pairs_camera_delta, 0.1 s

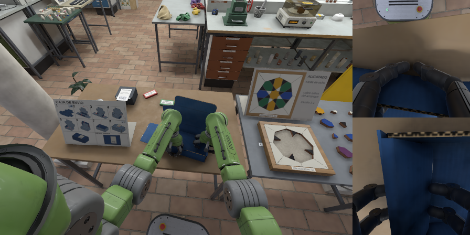R 161 169 861, -6 60 80, -94 -29 15, 43, tips 18 -28 131, 18 30 131, -18 30 131, -18 -29 131. L -11 189 845, 4 74 67, -97 -13 21, 3, tips 18 9 147, 18 -10 146, -18 -10 146, -18 9 146. Base. Camera 801, 0 -62 -78

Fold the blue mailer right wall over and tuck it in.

R: position x=+4 y=+1 z=+1 rotation rx=+0.4 ry=-0.8 rz=+0.6 grip=-6 thumb thumb_x=+0 thumb_y=+4 thumb_z=+0 index index_x=+0 index_y=-1 index_z=-1 middle middle_x=+0 middle_y=-1 middle_z=+0 ring ring_x=+0 ring_y=+5 ring_z=+0 | L: position x=-2 y=+13 z=+7 rotation rx=-1.8 ry=-0.4 rz=+0.2 grip=+1 thumb thumb_x=+0 thumb_y=+0 thumb_z=+0 index index_x=+0 index_y=+0 index_z=+0 middle middle_x=+0 middle_y=+0 middle_z=+0 ring ring_x=+0 ring_y=+26 ring_z=+7 | base forward=+0 left=+0 turn_left=+0.0
